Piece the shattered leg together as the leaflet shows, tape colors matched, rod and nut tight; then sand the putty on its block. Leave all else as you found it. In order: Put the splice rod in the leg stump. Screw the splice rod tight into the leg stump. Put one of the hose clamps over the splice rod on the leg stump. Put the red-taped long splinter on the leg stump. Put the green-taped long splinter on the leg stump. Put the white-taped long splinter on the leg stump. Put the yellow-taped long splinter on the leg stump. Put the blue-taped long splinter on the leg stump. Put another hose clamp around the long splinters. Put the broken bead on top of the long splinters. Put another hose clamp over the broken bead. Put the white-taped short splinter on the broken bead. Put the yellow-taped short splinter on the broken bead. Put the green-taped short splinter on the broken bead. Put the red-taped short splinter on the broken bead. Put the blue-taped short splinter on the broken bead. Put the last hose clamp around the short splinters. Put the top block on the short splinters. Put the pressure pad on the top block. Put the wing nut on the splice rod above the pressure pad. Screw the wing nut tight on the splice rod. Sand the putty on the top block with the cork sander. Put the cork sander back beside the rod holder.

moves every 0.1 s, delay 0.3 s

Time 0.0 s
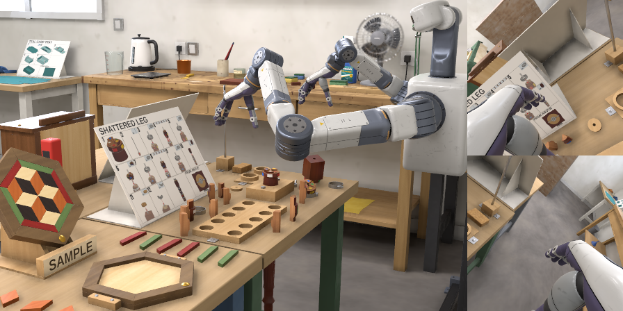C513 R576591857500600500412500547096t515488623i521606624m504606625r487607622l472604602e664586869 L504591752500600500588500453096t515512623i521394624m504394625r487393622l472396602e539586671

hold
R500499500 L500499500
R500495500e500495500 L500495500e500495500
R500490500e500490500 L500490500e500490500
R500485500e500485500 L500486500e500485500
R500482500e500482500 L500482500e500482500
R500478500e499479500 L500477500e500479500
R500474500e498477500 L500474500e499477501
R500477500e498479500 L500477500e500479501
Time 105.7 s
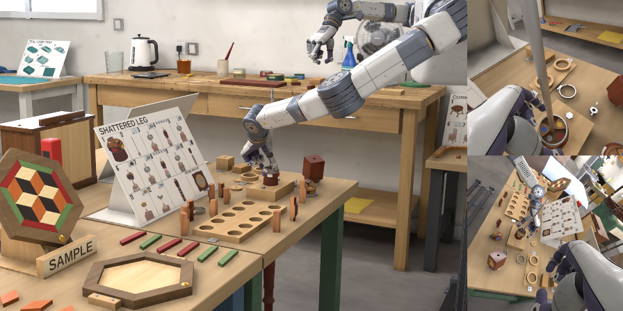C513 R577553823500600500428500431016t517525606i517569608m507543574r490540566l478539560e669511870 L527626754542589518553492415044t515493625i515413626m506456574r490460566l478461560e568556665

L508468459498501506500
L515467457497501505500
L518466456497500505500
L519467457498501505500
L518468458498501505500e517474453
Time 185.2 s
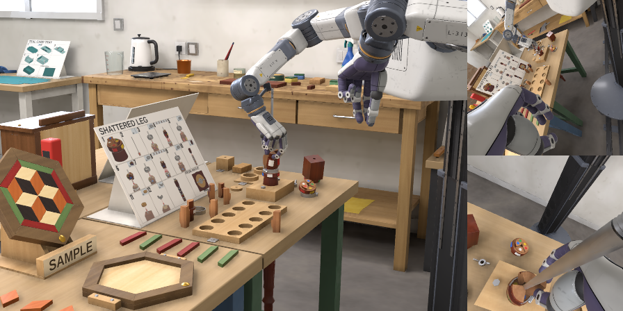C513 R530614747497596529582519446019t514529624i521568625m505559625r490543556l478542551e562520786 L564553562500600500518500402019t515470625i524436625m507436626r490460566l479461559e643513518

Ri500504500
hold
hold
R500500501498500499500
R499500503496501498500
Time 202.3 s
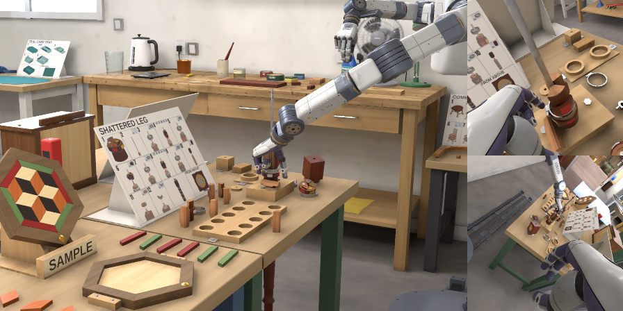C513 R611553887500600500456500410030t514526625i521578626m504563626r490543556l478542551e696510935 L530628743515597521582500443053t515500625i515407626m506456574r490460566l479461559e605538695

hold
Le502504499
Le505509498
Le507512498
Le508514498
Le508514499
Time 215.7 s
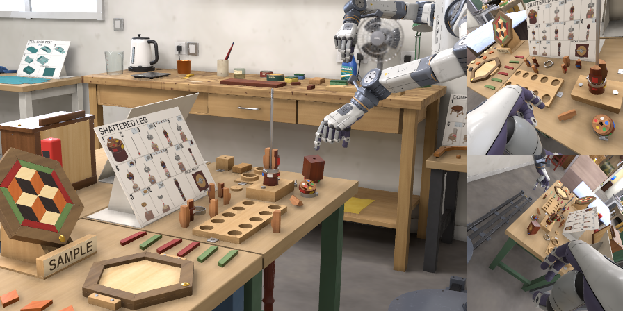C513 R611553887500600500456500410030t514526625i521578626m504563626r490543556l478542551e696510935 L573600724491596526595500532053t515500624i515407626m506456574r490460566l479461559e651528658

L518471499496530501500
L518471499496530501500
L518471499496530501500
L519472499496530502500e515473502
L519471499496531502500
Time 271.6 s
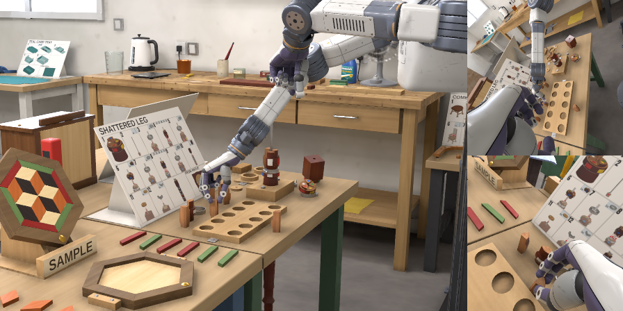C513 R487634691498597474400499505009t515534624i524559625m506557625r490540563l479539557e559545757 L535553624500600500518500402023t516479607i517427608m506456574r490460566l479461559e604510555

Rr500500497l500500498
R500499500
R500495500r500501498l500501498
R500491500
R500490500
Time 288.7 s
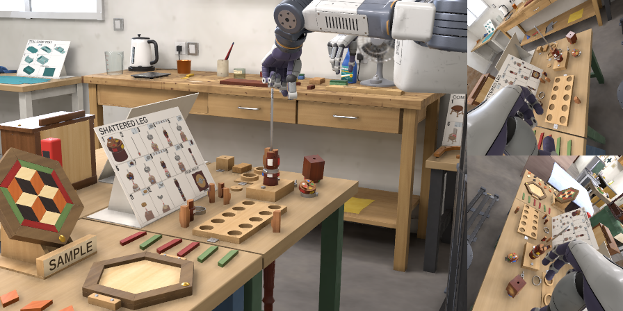C513 R589553788500600499428499431057t510504624i521587625m505565625r490542559l479540553e683527805 L529553612500600500518500402023t516479607i517427608m506456574r490460566l479461559e599509545

B509525500
B504511500
hold
hold
hold
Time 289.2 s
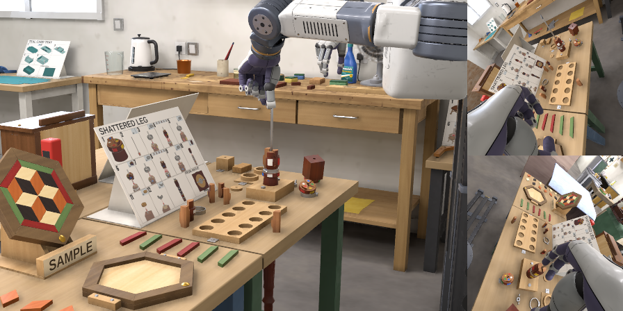C513 R577553767500600500428500431057t510504624i521587625m505565625r490542559l479540553e671527783 L517554590500600501518501402023t516479607i517427608m506456574r490460566l479461559e587509523

hold
hold
hold
hold
hold
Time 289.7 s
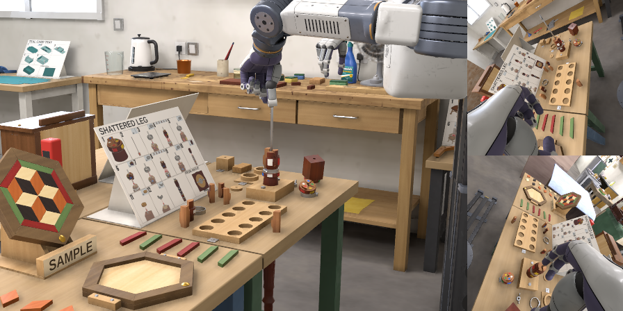C513 R578553768500600499428499431057t510504624i521587625m505565625r490542559l479540553e671527783 L518553592500600500518500402023t516479607i517427608m506456574r490460566l479461559e587509523

hold
hold
Rt502500500i501500500m500511500r500500502l500500502
Rt504501500i502500500m501516500r500498503l500499504
Rt504491500i502511500m501521501r500498504
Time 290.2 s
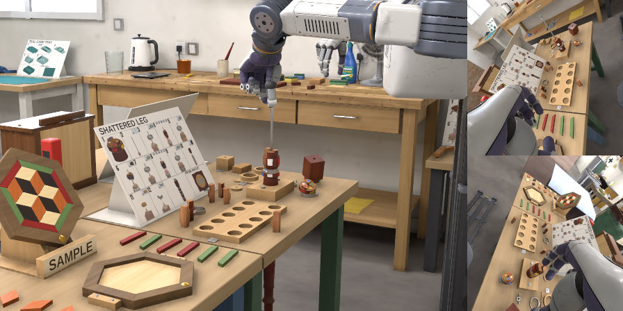C513 R578553768500600499428499431057t510504624i521587625m505565625r490542559l479540553e671527783 L518553592500600500518500402023t516479607i517427608m506456574r490460566l479461559e587509523

Rt504488501i501519499m501525502r500498503l500499504
Rm501520500r500500502l500500502
Rt501492499m501517499r500500502l500500502
Rt500495499
Rr500500502
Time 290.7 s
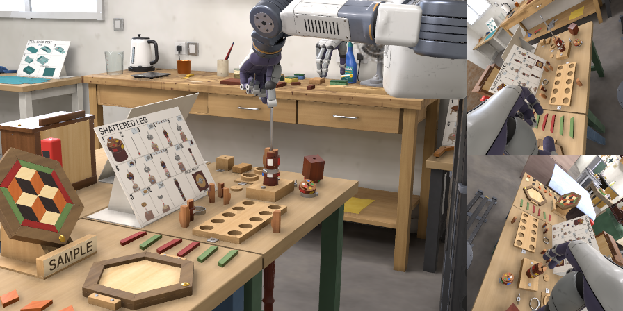C513 R578553768500600499428499431089t515494624i523602625m506594627r490539563l479539558e671527783 L518553592500600500518500402023t516479607i517427608m506456574r490460566l479461559e587509523

Rr500501501
R497502498500501500500t500514501i500490501m500489500 L500496500500502500500
R491506492500503500500t500515501i500489501 L500489500500506500500
R482511484499505499500t500513500i500487500m500489499 L500481500500512500500
R472516477499507499500t500511500i500489500m500489500 L499475500500516500500
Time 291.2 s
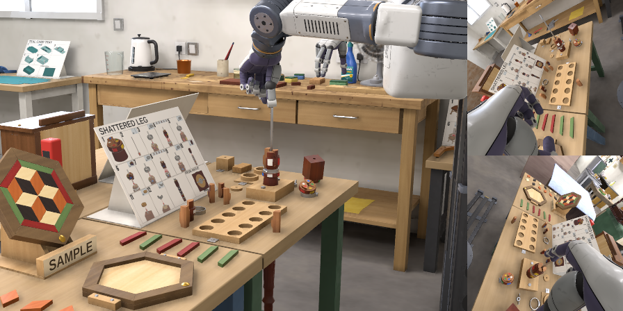C513 R578553768500600499427499431096t515489623i523605625m506606626r490540566l478539560e671527783 L518553592500600500517500402023t516479607i517427608m506456574r490460566l479461559e587509523

R466521473499508499500t500514500i500488500m500488500 L499473501500517500500
R463523470499509499500t500514500i500488500m500488500e466486524 L499476501499515500500
R462523468498510500500t500512500i500489500m500488500e458486524 L500481501499512500500
R461523467498511500500t500509500i500488500m500488500e449485524 L500486500500508499500
R462523468498511500500t500499500i500499500m500499500 L500492500500505499500
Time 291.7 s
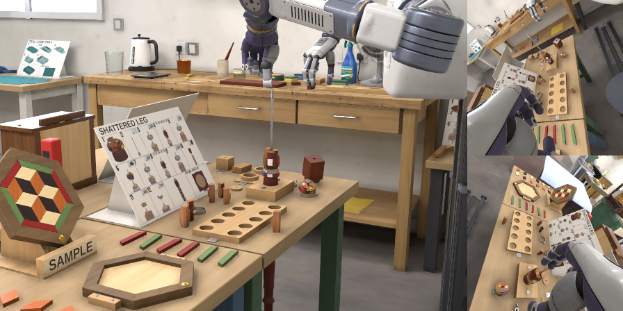C513 R566561757502600498420500440056t515513625i523584626m506585625r490540566l479539560e664522789 L518542592500600500494500400023t516479607i517427608m506456574r490460566l479461559e580514525

R462523468498510500500t500506499i500496499m500497499r500500499l500500499 L500497500
R461523467498510500500t500500499i500498500m500499500r499500500l501500500
R461524467499511500500t500507499i500494499m500494499r500500499l500500499
R462524468499511500500t500500501i500498500m500498500r500500501l500500501
R462523468498510500500t500502500m500499500l501500500
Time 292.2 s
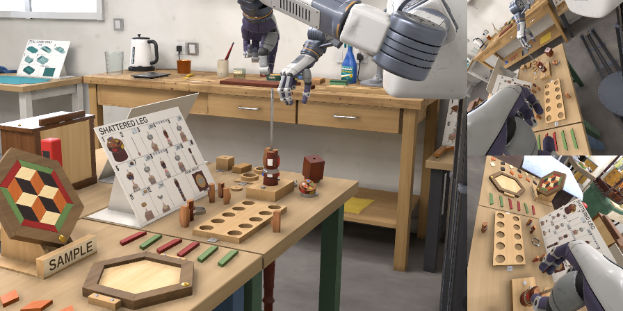C513 R546573741503600495411500455036t515523624i523573625m506575625r490540565l478539559e636514801 L518536592500600500483500401023t516479607i517427608m506456574r490460566l479461559e573516527

R461523468498510500500t501508498i500496499m500496499r500500498l501500498
R461523468498511500500t500499500i501500500m500499500r500500501l501500500
R461523468498511501500m500499501r500500501l500500501e438513476
R461524467498511501500m500501501e443515474
R461524468498511500500
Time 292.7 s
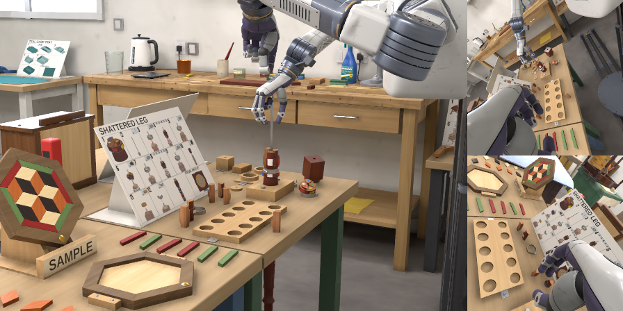C513 R526585724503600491404501472024t516529623i523567624m506569624r490540565l479539558e597509800 L518536592500600500483500401023t516479607i517427608m506456574r490460566l479461559e573517527

R461523469498511500500
R461523468498511501500
R461523468499511501500
R461523469499510501500e465521461
R461523469498510500500e468519459
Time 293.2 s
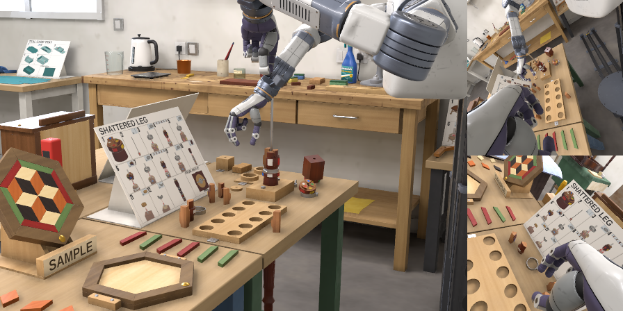C513 R506597707502599487400501491030t515524624i524569625m506570625r490540566l479539560e569518786 L518536592500600500483500401023t516479607i517427608m506456574r490460566l479461559e573516527

R462523469498511500500e472521457
R462523468498511501500e476523455
R464523470499510501500e480523454
R466521472499509501500e484520456
R471519476499508501500e488517459
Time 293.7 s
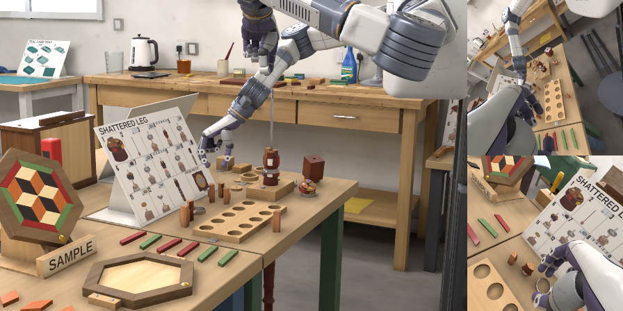C513 R486610690500599484400501509030t515524624i524569625m506570625r490540566l479539560e551529765 L518536592500600500483500401023t516479607i517427608m506456574r490460566l479461559e573517527

R475517480499508501500
R480517485499506501500
R487517491499504501500
R493516496
R497513499
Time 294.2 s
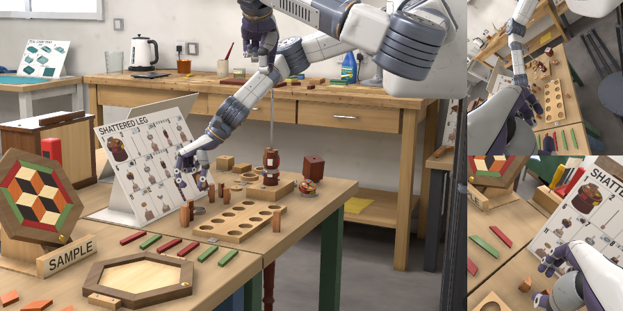C513 R471620677497598482403501523030t515524624i524569625m506570625r490540566l479539560e543539743 L518536592500600500483500401023t516479607i517427608m506456574r490460566l479461559e573516527

R499508500
hold
hold
hold
hold
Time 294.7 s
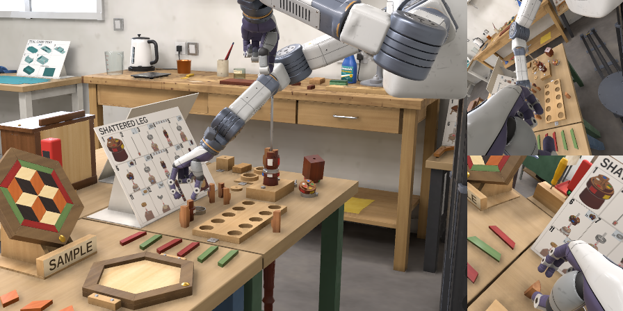C513 R468626675495598481403500526030t515524624i524569625m506570625r490540566l479539560e543544736 L518536592500600500483500401023t516479607i517427608m506456574r490460566l479461559e573516527

hold
Re502505501
Re506512502
Re509518502
Re510519501
Re509517500
hold
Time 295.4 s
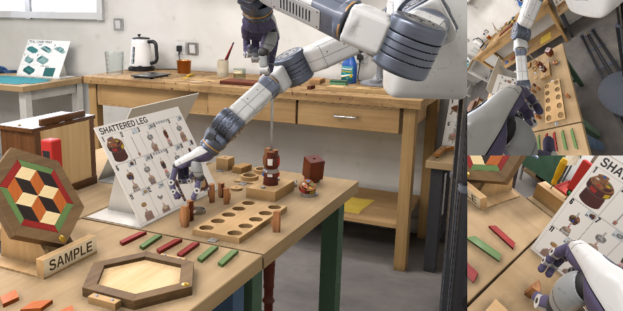C513 R468626675495598481403500526030t515524624i524569625m506570625r490540566l479539560e544546736 L518536592500600500483500401023t516479607i517427608m506456574r490460566l479461559e573516527

hold
hold
R499506500500501500500i499501500
R499511500t500505499i499499500m500498499r500500499l500500499
R500512500500501500500t500502500i500498500m500498500
